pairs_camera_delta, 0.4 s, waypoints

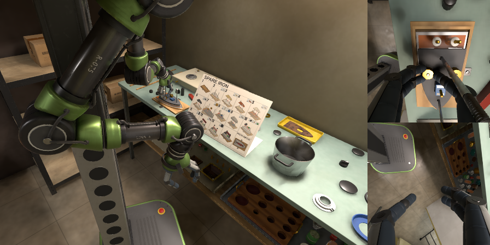R 3 205 782, 25 72 65, 90 -41 11, 49, tips 0 -34 146, 12 32 147, -12 32 147. L -120 -170 1458, -6 82 57, 79 -32 53, 12, tips 0 16 145, 12 -14 146, -12 -13 146. Base. Camera 775, 4 -81 -59

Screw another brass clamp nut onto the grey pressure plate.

R: position x=+0 y=+0 z=+0 grip=+1 thumb thumb_x=+0 thumb_y=+0 thumb_z=+0 index index_x=+0 index_y=+0 index_z=+0 middle middle_x=+0 middle_y=+0 middle_z=+0 | L: position x=+0 y=+0 z=+0 rotation rx=-1.4 ry=+30.1 rz=+20.8 grip=-2 thumb thumb_x=+0 thumb_y=+1 thumb_z=+0 index index_x=+0 index_y=+0 index_z=+1 middle middle_x=+0 middle_y=-1 middle_z=+0 | base forward=+0 left=+0 turn_left=+0.0
